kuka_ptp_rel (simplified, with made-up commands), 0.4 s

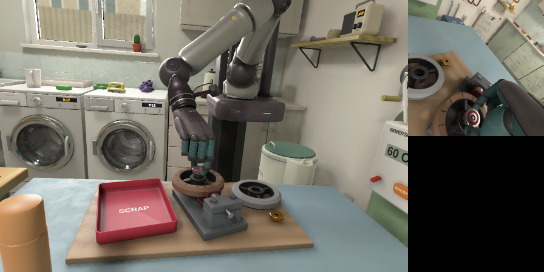R joints 5 53 -46 97 -87 -63 62, 537 -227 96, 4 1 -100, 93 37 4, 14, tips 15 27 125, 16 67 125, 6 45 64, -10 41 57, -22 42 51. Torso joints 632. Camera 1079 -318 330, -95 17 -28, 16 99 7

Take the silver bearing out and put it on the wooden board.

PTP_REL {A1 0.03, A2 -0.03, A3 -0.02, A4 -0.11, A5 -0.10, A6 -0.02, A7 0.13}
GRIP(0.6)
SET_middle({middle_x 0.0, middle_y 0.4, middle_z -1.2})
SET_ring({ring_x -0.9, ring_y 0.8, ring_z -0.7})
